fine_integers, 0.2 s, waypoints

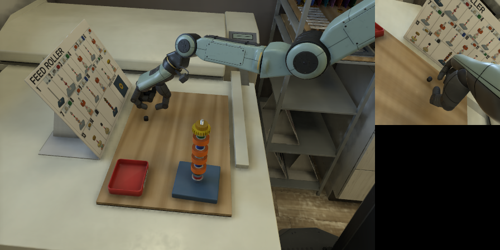R 713 -307 43, 0 0 -100, 100 -10 -1, 12, tips 22 34 129, 23 78 130, 8 53 89, -14 48 80. Base. Camera 660 532 663, -7 -77 -64, -100 6 3
71331,-30732,4295,-23207,-21093,23,1196,2218,3440,12862,2338,7814,13030,815,5276,8945,-1360,4839,7975,0,0,0

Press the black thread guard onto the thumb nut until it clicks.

71364,-30684,4294,-23296,-21103,24,1162,2220,3457,12860,2338,7814,13021,814,5276,8955,-1357,4838,7914,1,0,-3
